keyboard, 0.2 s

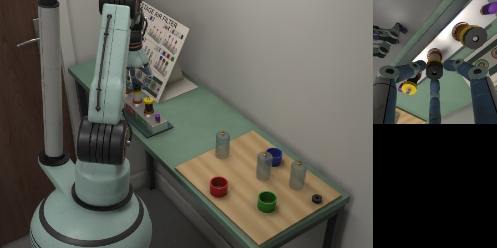R -186 1021 1634, 0 100 -1, 65 1 76, 34, tips 0 -25 146, 22 13 147, -22 13 146. Base. Camera 1991, -1 59 81, 100 1 0

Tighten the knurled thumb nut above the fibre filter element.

> q25 x1
